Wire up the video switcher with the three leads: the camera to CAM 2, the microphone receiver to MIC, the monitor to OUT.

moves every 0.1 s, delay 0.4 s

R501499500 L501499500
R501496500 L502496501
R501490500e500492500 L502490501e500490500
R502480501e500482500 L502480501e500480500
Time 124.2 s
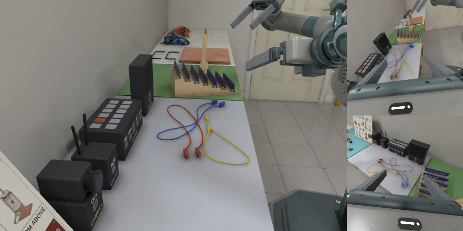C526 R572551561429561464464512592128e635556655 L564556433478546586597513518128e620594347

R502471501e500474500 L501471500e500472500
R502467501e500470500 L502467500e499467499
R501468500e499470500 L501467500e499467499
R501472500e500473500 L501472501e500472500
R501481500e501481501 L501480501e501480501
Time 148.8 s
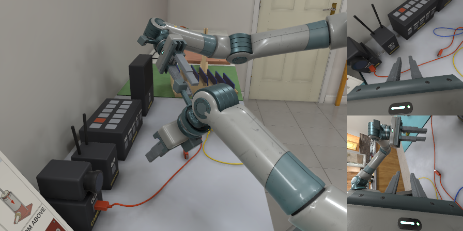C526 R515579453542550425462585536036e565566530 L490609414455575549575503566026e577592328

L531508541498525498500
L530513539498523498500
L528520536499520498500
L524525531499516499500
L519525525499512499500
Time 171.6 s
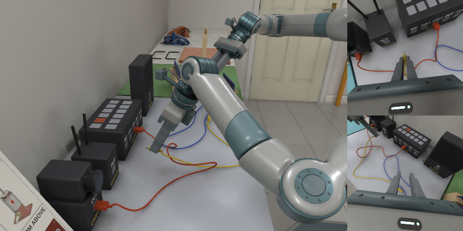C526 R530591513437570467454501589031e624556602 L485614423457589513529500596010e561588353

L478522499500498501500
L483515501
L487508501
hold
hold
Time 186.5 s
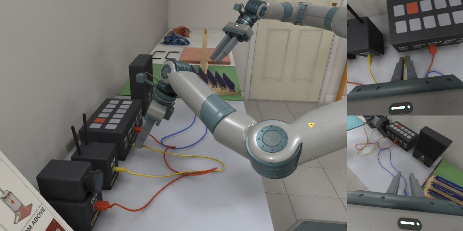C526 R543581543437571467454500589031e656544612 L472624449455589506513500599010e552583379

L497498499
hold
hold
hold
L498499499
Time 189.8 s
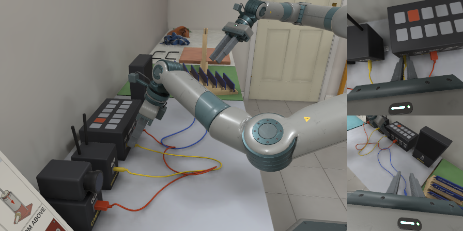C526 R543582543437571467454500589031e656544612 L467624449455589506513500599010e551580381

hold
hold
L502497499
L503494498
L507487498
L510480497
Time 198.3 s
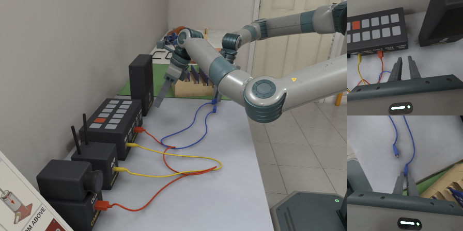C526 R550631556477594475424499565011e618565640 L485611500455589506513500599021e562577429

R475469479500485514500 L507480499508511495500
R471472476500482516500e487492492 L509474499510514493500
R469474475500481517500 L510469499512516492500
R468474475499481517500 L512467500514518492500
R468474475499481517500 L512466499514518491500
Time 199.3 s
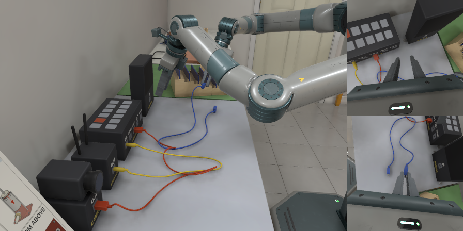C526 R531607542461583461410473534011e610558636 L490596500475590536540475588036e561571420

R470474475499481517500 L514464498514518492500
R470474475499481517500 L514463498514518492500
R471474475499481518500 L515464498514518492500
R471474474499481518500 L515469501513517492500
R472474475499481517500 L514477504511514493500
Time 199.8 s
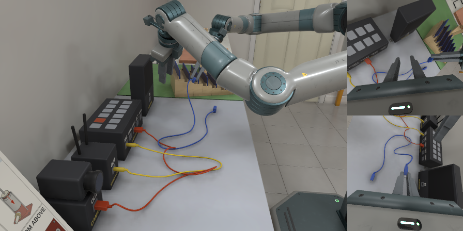C526 R519598532454573449413452510011e605559631 L495582500497582557556454569036e560565419

R473475476499482517500 L513491511508510495500
R475476478499483516500 L512503515505507497500
R480481482499486513500 L510509516
R486485486499489510500 L507510513
R492490492 L505507508
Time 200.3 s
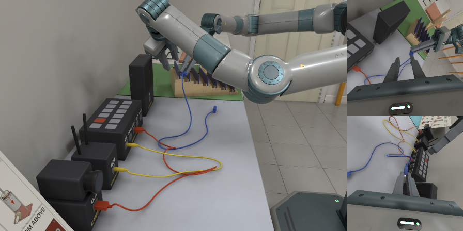C526 R507588522454561435426433489011e599559624 L500572501519571568563438547036e558560423

L503504504
hold
hold
R501499499
hold
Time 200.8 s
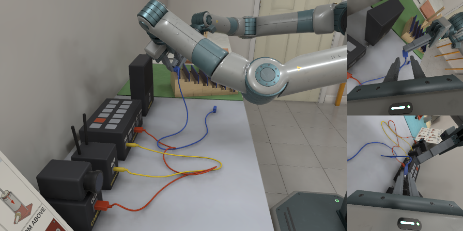C526 R501582517456555428438424480011e595561619 L502575505522569569563436544036e558563426

L502500501
L503502504
L504507509501501500500
L506512514
L507515517501502500500e501511515
L507515517
L506512514501501500500
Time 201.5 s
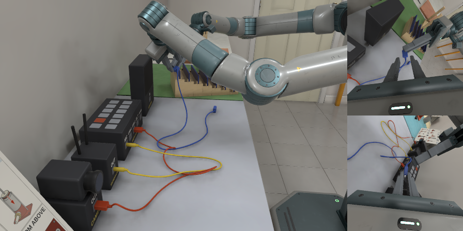C526 R501582517456554428438424480011e595561619 L503576507522569569563436544036e558563426

L505508510
L503504505
hold
hold
L502500500500500500464
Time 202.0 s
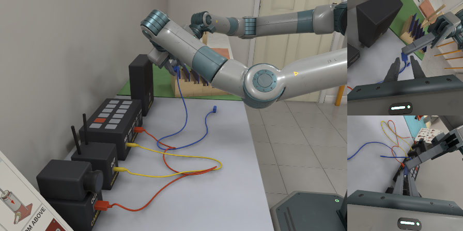C526 R501582517456554428438424480011e595561619 L505582513523568569564436542036e559568430

hold
L502499500
hold
hold
hold
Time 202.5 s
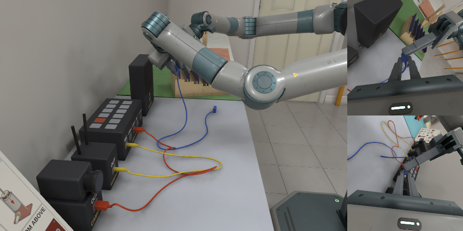C526 R501582517456554428438424480011e595561619 L505582514523568569564436542020e559568430

hold
hold
L502499500
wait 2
R501499499500500500513
hold
L502499500
hold
R503498501 L502498499
R505495505 L501497498
R508491511 L500497496500499500500
R512485518 L498496492499498501500
R515481523 L496500488497495503500
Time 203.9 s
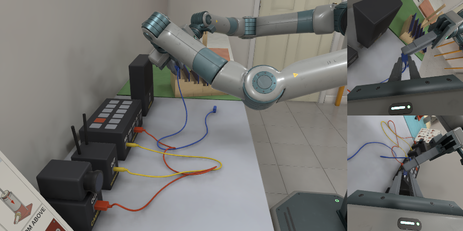C526 R501582517456554428438424480024e595561619 L505582514523568569564436542020e559569430

R518478526 L493505484495491506500
R517479524e515489519 L491514482492487508500
R514483519 L489520481490483510500
R509488512 L488525480489481511500
L487527479489480512500
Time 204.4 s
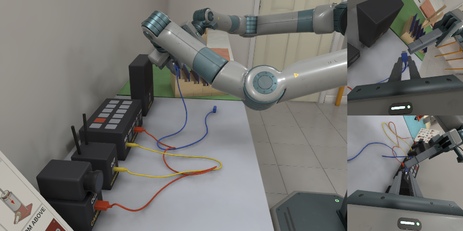C526 R504578523456554428438424481024e599558625 L504582511520570569564437545020e560569427

R503497502 L487527479489481512500
L487527479489481512500e511519482
L488526479489480512500
L488526479489480512500
L488525478488480513500
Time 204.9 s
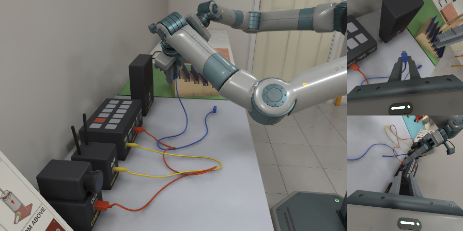C526 R508573529456554428438424480024e603556630 L499591504494580560558454567020e564576416

L489525478488480512500
L489525477488480512500
L489525477488480512500
L488525478489481512500
L487526480490482511500
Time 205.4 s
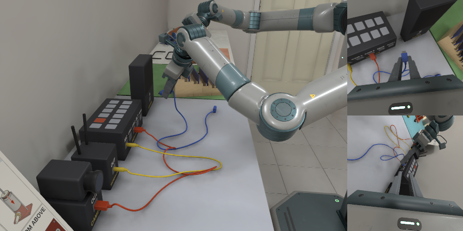C526 R509573529456554428438424480024e603556630 L493602495466585541543475587020e568582410

L486529484492485509500
L483533489494489507500
L480532494
L478530499
L480522501499499501500
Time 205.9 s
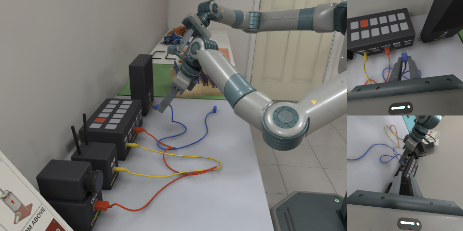C526 R509573529456554428438424480024e603556630 L488613487445582516520494598020e570588410

L484513502
L489506501
hold
hold
hold
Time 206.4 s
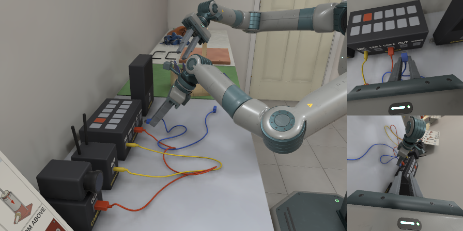C526 R509573529456554428438424480024e603556630 L480625485441580508513499599020e571591415

hold
L500499500
L498499500
L495498501
L493498501
L492498501500500501500
L493499501
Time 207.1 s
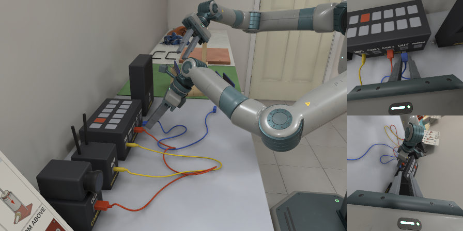C526 R509573530456554428438424480024e603556630 L478626486441580508513500599020e570591416

L494499500
L495499500
hold
hold
hold
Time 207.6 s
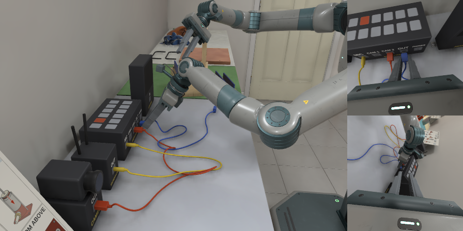C526 R509573530456554428438424480024e603556630 L475626486440580508513500599020e569590418

L495500500
L493500500
L488501500
L485502501
L483502501
L484503501
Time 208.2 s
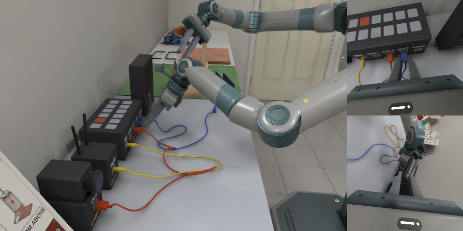C526 R509573529456554428438424480024e603556630 L474626486440580508513500599020e569589418

L484503501
hold
hold
hold
hold
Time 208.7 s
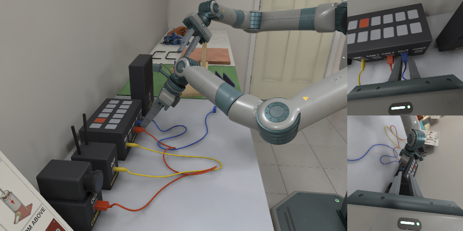C526 R510572529456554428438424480024e603556629 L473626486441580508513500599020e568588420

hold
L487502501
L489502500
L494501500
L499500499
L501499499
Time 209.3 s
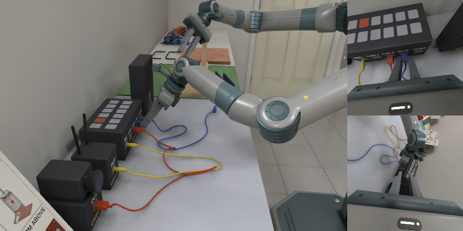C526 R509572529456554428438424480024e602556629 L473626486442581507513500599020e568588421

L503499500
L503499500
hold
hold
hold
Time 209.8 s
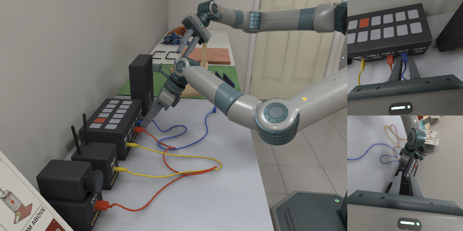C526 R508573530456554428438424480024e603556630 L473626486441580508513500599020e568589419

hold
R505503500500501498503
R509508501500503495500 L502499500
R517518503500506490500 L501498500
R523526505499509486500 L500498500500500499511
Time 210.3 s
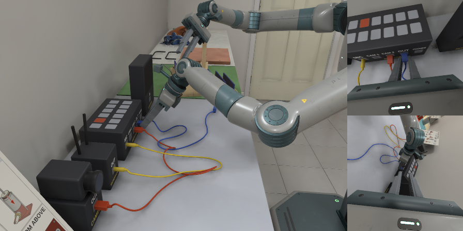C526 R508573530456554428438424480024e603556630 L473626486440579508513500599020e569589418

R529533506499511482500
R532536507499512479500
R534538507498513478500 L502497499
R535538507498513478500 L504495499
R535538507498513478500 L509488498
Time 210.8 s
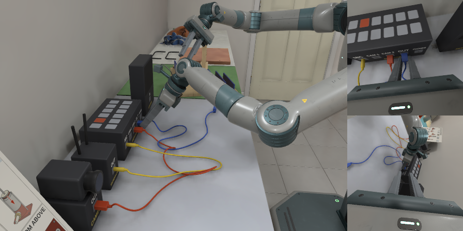C526 R514579531458559431428432485027e606556632 L473626486440580508513500599031e569589419

R535538507499513478500 L514482498
R535539506499513478500e508504506 L518476497
R535538506499513478500 L520475496
R535539506499512478500 L518478497
R534539506499512479500 L514483498
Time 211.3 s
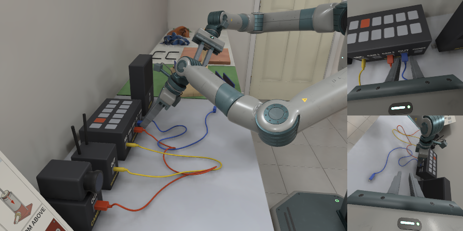C526 R527594534465569436410456502027e611559636 L474624486440580508513500599031e569588417

R531541506499511481500 L509489499
R527540505499510483500
R521534503499507487500
R515525502499505491500
R509515501
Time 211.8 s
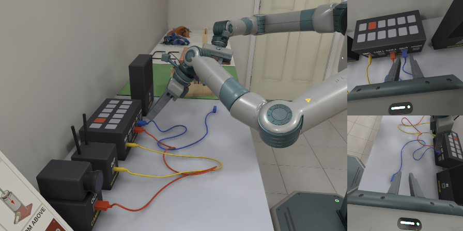C526 R540610536476576440403484519027e615562639 L480616486440580508513500599031e569587414

R505507500500501497500
R503502499
hold
hold
hold
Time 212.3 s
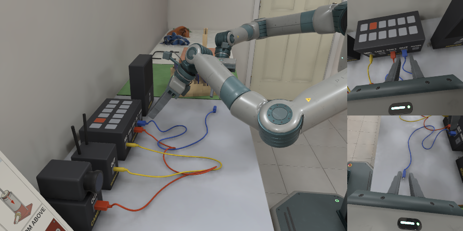C526 R547622538483579441404499527027e617566640 L481615485440580508513500599031e569587414

R500503498 L501499499
R500507497
R499515496
R499520495
R499523496500501501500
R499521497
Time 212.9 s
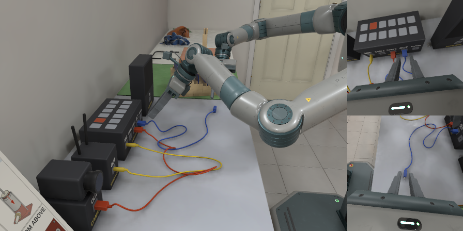C526 R547623538484579441404500527027e617566639 L481615485440580508513500599031e569587414

R500516498
R500510498
R501505499500500500500
R501502499
hold
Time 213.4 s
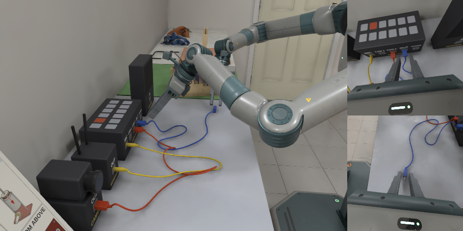C526 R546631536483579441404500528027e617570638 L481615485440580508513500599031e569587414

hold
R501499499500500500473
hold
hold
hold
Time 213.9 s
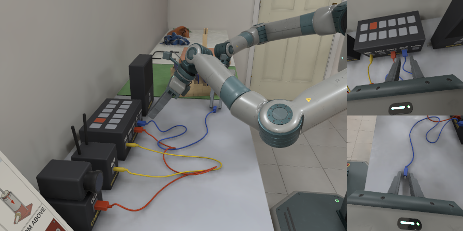C526 R546633536483579441404500528027e617571637 L481615485440580508513500599031e569587414

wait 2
R501495500
R501490500
R500480500
R501472499500499501500e496485502
R501466497500497503500
R501464495499494506500 L502499500500500500505
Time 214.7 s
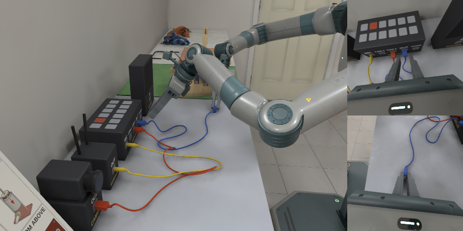C526 R546632536483579441404500528011e617571637 L481615485440580508513500599031e569587414

R501468492499490510500 L507496501501502499500
R501472490498487513500 L515492503503505498500
R502477488498484516500 L527485505507509496500
R502479487498483517500 L540480508510513494500
R502480486498483517500 L550475510512517492500
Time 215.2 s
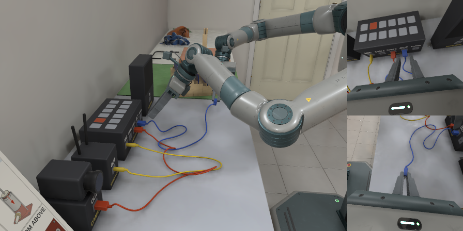C526 R546621535482578440403496524011e616565639 L481615485440580508513500599036e569587414

R502481486498483517500 L556472511513519491500
R502481487498483517500 L560470511514520491500
R502480487497483517500 L561469512515520490500
R503480487497482517500 L562469511515520490500e512505479
R503481487498482517500 L562468511515520490500e511505483
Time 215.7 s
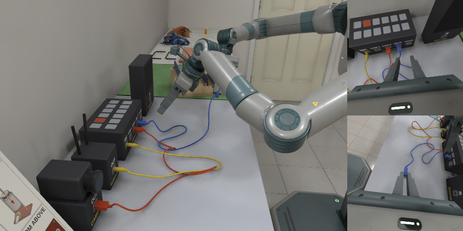C526 R546612531480572434403475503011e617565639 L494609488448582525527488596036e572587405

R503481487498483518500 L563467511515520490500e510506485
R503481487498483518500 L563467511515521490500
R503480487497483517500 L563467510515521490500
R503480487498483517500 L563467511515521490500
R503481487498483517500 L560471512514519491500
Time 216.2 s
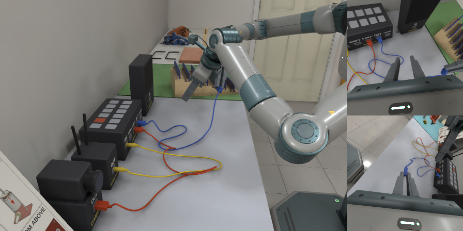C526 R547605526480565427414453482011e617567639 L518597493469579552548466581036e576589396

R503481488498483517500 L554476514512517492500
R504482488498483517500 L542488518509513493500
R504482489498484516500 L530499522507509495500
R503486491498487513500 L518507522504505497500
R502489494498491509500 L510510518
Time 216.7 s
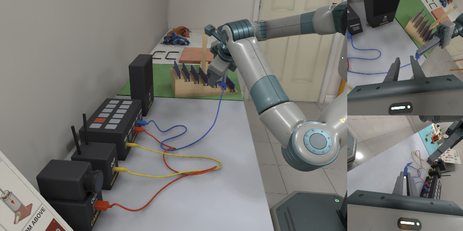C526 R548598521483558421434434465011e615569637 L542585497495569572561445557036e579591392

R502494496499495505500 L504507511
hold
hold
hold
hold
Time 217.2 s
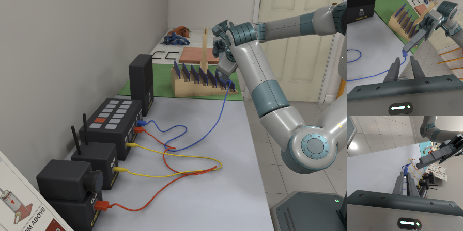C526 R549592517488554416454422457011e614570635 L551585505506564577563438547036e580595396

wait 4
L501502503
L502506506500501500500
L503511512
L503514516500501501500
L504515518500501501500
L504514517
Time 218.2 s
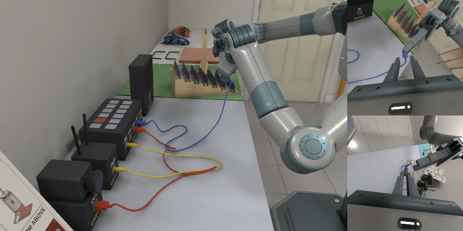C526 R549592517489553416456422456011e614571635 L551586507507564577563438546036e580596397

L503511513
L502507508
hold
L501501502
hold
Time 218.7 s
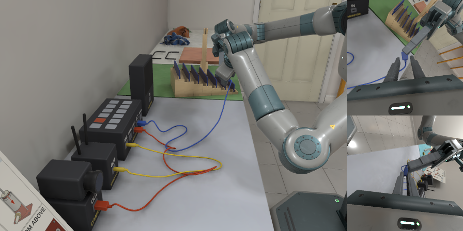C526 R549592517489553416456422456011e614571635 L552592513507564577564438545036e580599402

hold
hold
L501499499501500500464
hold
hold
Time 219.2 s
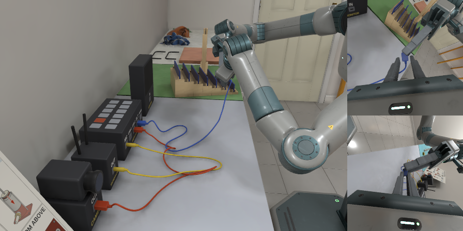C526 R549592517489553416456422456011e614571635 L552593514507564577564438545036e580600402

L501499499
R501498500
hold
hold
R501498500500500500513
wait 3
R501498501
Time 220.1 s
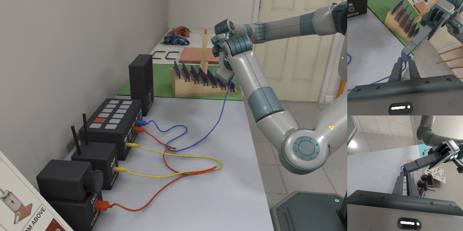C526 R549592517489554416456422456011e613570635 L552593514507563577564438545020e581600402

R502496505 L501498499
R503491513 L499497498499500500500
R504485522e511490512 L497496496499499501500
R505479530e515486516 L491497498497496502500e495495505
R506474536 L482501502494493503500
R507468539 L472507510491489504500
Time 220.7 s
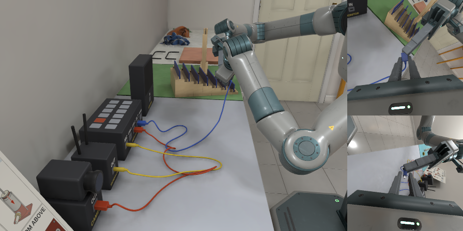C526 R549591518489554416456422456024e614570636 L552593514507563577564438545020e581600402

R507462541 L463513517488486505500
R507459541 L457516522486483506500
R506457539 L455518523485482506500
R506462533 L454518524485481507500
R505469525 L453519524485481507500
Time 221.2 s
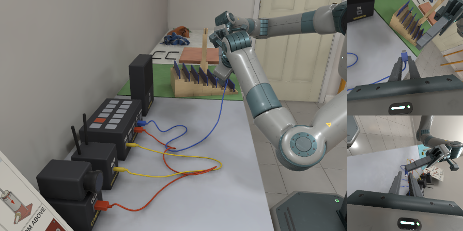C526 R551582531488554416456422456024e622563643 L546594515500569573562443554020e577597406

R504479516 L453518524485481507500
L454518523485481507500
L454518523485482507500
L454517522485482508500
L455517522484482508500
